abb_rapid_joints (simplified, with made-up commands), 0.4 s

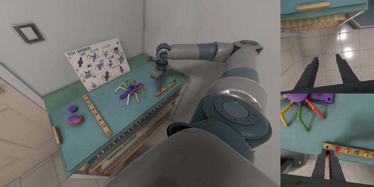R joints 82 83 -88 127 -92 89 39, 407 -454 886, -6 -1 -100, 7 -100 0, 10. L joints 83 65 -80 118 89 -94 -34, 510 363 928, 0 -1 -100, -100 -6 0, 50. Torso joints 667. Base. Head -39 49. Camera 114 -50 1389, 51 -41 -76, -63 -78 0
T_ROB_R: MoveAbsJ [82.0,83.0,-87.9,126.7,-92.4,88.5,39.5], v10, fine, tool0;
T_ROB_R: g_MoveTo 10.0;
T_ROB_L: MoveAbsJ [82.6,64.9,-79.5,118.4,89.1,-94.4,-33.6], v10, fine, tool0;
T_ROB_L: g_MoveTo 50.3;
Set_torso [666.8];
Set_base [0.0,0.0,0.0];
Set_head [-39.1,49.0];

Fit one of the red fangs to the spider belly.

T_ROB_R: MoveAbsJ [87.0,74.9,-88.3,118.1,-91.4,91.2,2.1], v200, fine, tool0;
T_ROB_R: g_MoveTo 0.3;
T_ROB_L: MoveAbsJ [82.5,64.8,-79.5,118.3,89.1,-94.4,-33.6], v10, fine, tool0;
Set_head [-38.9,49.0];
